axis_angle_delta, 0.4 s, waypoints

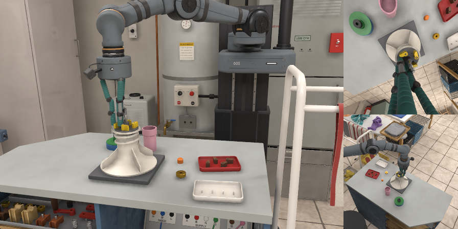R 552 -367 161, 0 -1 -100, -28 96 -1, 13. Camera 1385 13 436, -93 -23 -28, -24 97 -2

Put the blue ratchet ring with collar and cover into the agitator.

position: 0.0 0.0 0.1; gripper: 2.8
